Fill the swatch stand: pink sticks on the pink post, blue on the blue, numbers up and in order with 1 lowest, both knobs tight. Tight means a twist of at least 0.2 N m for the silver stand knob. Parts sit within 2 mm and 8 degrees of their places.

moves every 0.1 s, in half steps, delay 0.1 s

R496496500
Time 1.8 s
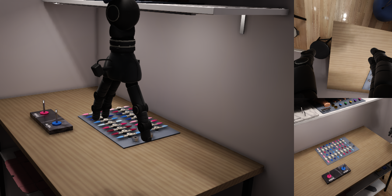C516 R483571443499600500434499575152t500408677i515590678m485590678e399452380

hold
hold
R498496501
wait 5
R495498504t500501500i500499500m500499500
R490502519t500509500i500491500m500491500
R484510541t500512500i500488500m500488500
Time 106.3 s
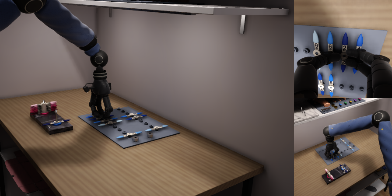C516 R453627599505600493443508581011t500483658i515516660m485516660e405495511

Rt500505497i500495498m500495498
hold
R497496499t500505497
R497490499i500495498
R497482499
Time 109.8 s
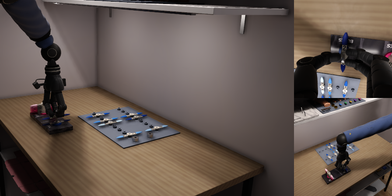C516 R409618571505600493439509579010t500483659i515515660m485515660e403488477

R498518501
R497506499
hold
hold
Rm500498499
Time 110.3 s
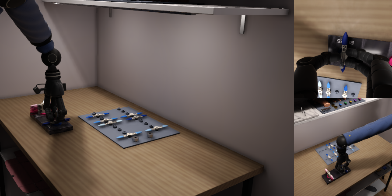C516 R409622572505600493439509579010t500483659i515515660m485515660e404490477

R499498498500502500500t500502499i500499499m500499499
R497498499500504500500t500499500i500501500m500501500
R497498499500504500500t500498500i500502500m500502500
R497494499t500497500i500503500m500503500
R497476499t500495500i500506500m500505500
R497456499
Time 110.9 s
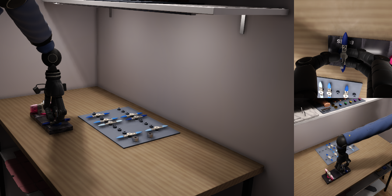C516 R409619572505600493441509580017t500479659i515519660m485519660e404490477

R497438499i500503500
R503432501
R523440508
R546456519e487482516
R573482527e498494533
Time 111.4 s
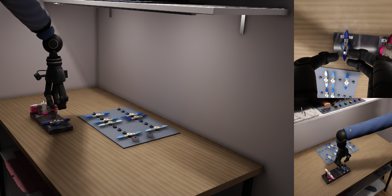C516 R416606574505600493441508580021t500478659i515521660m485521660e399483476

R592504533502502499500e510510543
R600516536
R600518536502500499500
R597518535502500499500
R599520534
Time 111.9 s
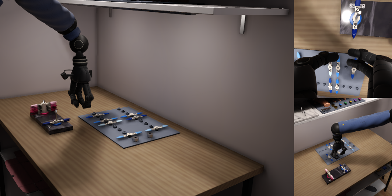C516 R439610583503600494442507581021t500478659i515521660m485521660e402486489

R600520536504500499500
R600520536
R600520536
R600520536
R598520537504502499500
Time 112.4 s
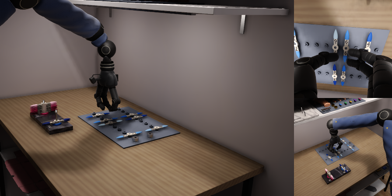C516 R466616593502600495442506581021t500478659i515521660m485521660e405493508

R598520537
R595520534
R585522531
R564524522
R542522514
